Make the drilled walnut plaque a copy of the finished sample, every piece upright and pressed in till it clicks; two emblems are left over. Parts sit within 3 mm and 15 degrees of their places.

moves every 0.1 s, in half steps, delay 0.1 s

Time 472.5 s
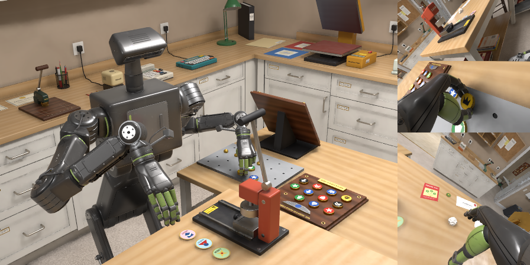C524 R466677527499600500559500419096t515488623i521606624m504606625r487607622l472604602e387669542 L536746708500600501491499600032t515479624i524431626m506433625r491460560l479461554e464705740

L522448473
L543452448500502500500r499499498l500499499
L564464426
L578478410500502500500
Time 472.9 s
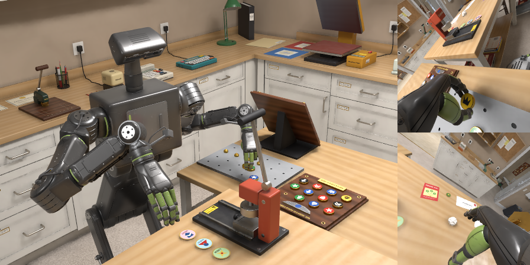C524 R465677528500600500559500419096t515488623i521606624m504606625r487607622l472604602e387669542 L542736701500600501492499600032t515480624i524432626m506433625r490459557l479460552e472704743

L584488403500502500500r500498499l500499499
L585494401e622514467
L581496405498502499500e612510460
L574498413e601502458
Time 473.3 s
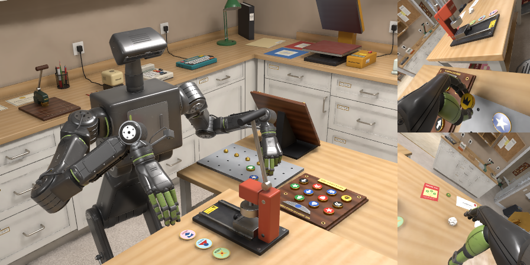C524 R466677527499600500559500419096t515488623i521606624m504606625r487607622l472604602e387669542 L561734679499600501493499600032t515480624i524432626m506433625r490458556l478459551e498707739

L562500427e581496463
L547500444e560494467
L528500466
L513502480
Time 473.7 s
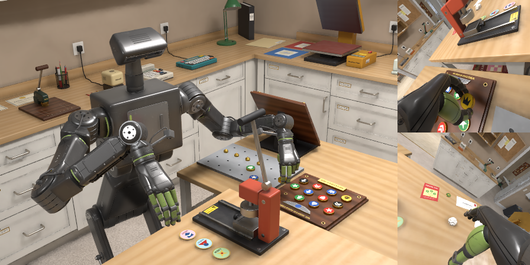C524 R466677527499600500559500419096t515488623i521606624m504606625r487607622l472604602e387669542 L574734665500600501494499600032t515480624i524432626m506433625r490457556l478459551e517706731

L504502493
hold
hold
hold
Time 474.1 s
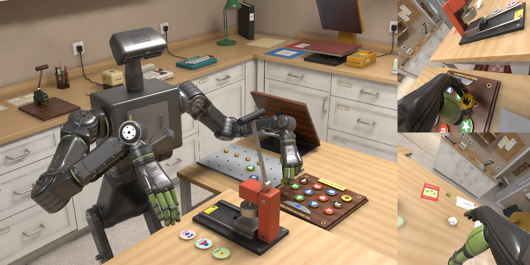C524 R466677527499600500559500419096t515488623i521606624m504606625r487607622l472604602e387669542 L575735663500600500493500600032t515480624i524432626m506433625r490457556l478459551e519706730

hold
hold
L496496500
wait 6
L498514499
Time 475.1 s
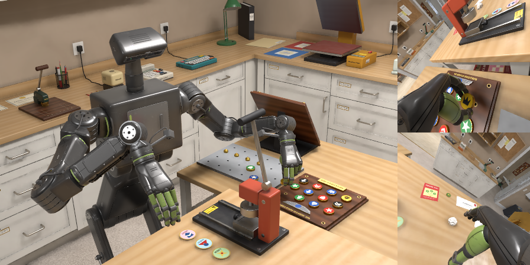C524 R466677527499600500559500419096t515488623i521606624m504606625r487607622l472604602e387669542 L575735663500600500493500600032t515480624i524432626m506433625r490457556l478459551e519706730

L499530497
L501536498
L500532500
L498526499
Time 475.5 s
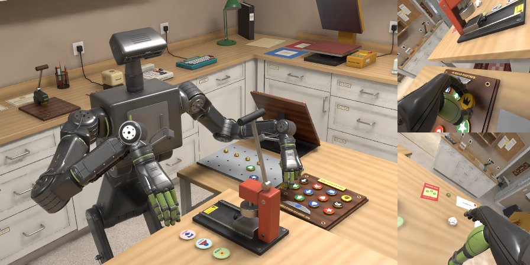C524 R466677527499600500559500419096t515488623i521606624m504606625r487607622l472604602e387669542 L575740663500600500494500600032t515480624i524432626m506433625r490457556l478459551e518708729

L498520499
L498514499
L497508501
hold
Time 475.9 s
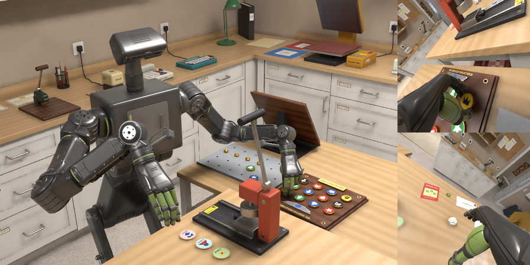C524 R466677527499600500559500419096t515488623i521606624m504606625r487607622l472604602e387669542 L575746663500600500494500600032t515480624i524432626m506433625r490457556l478459551e516709728

hold
L497498501
hold
Lt500489498i499506498m500504498l500499500
Lt500496500i500502500m500501500l500499500
Lt500501500i500499500m500499500l500501500
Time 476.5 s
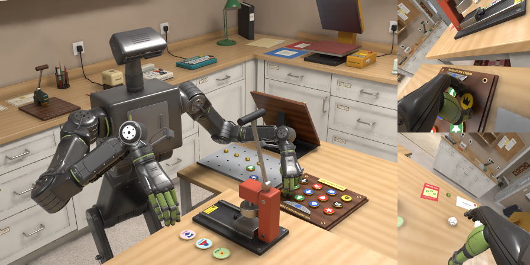C524 R466677527499600500559500419096t515488623i521606624m504606625r487607622l472604602e387669542 L575746663500600500494500600032t515480624i524432625m506433625r490457556l478459551e516709728

Lt500503500i500497500m500497500l500501500
Lt500505500i500495500m500495500
Lt501506500i500491500m500490500r500500503l500500503
Lt501502500i500494500m500493500r500501504l501501503
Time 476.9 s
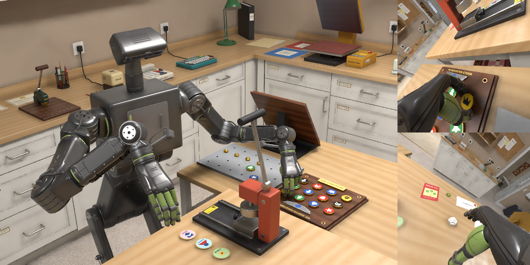C524 R466677527499600500559500419096t515488623i521606624m504606625r487607622l472604602e387669542 L575746663500600500494500600039t514483625i524428626m506429625r490457556l478459551e516709728

Lt500499500r500502507l501501506
Lt500498500r500501504
L499490502r500499503l500501504
L499482502r500500502l500500502
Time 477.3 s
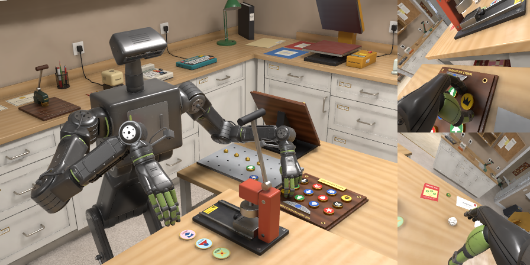C524 R466677527499600500559500419096t515488623i521606624m504606625r487607622l472604602e387669542 L575746663500600500494500600047t515485625i524422626m506423625r490459562l479460557e516709728

L497480505
L497482510502500501500l501500501
L496488523504500500500r500501501
L494496536504500500500r500501501
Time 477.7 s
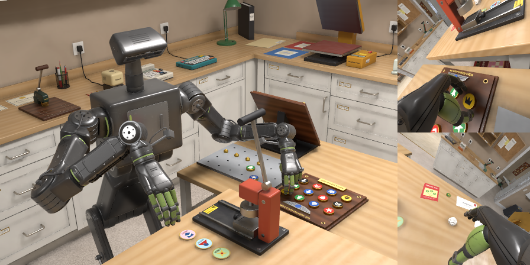C524 R466677527499600500559500419096t515488623i521606624m504606625r487607622l472604602e387669542 L575743664500600501493499600047t515484625i524422626m506423625r490459564l478461559e517708729

L494502531504500500500r500501501
L495504520
L499506511
L498510503
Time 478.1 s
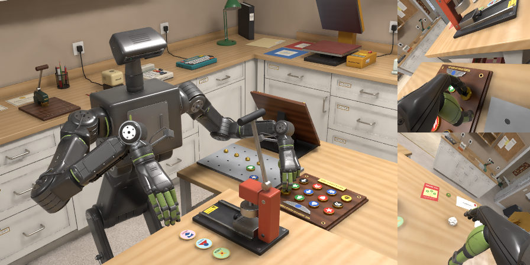C524 R466677527499600500559500419096t515488623i521606624m504606625r487607622l472604602e387669542 L574743670500600504494496600047t515484625i524422626m506423625r490460566l479461559e515707732

L497512501
L497516501
L498518503
L498522503
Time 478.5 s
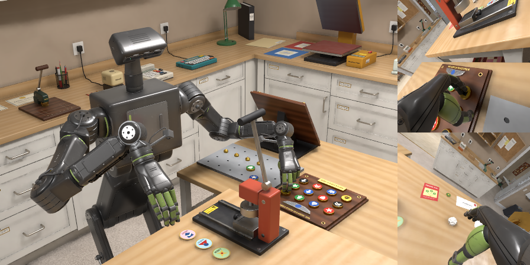C524 R465677527500600500559500419096t515488623i521606624m504606625r487607622l472604602e387669542 L574744670500600503493497600045t515484625i524424625m506424625r490460566l479461559e514707732

Lm500498501
Li499497501
Lm501497501
Lm501496502
L498518503t500494500i500503501m501503501
L498506503i500504501m500504501
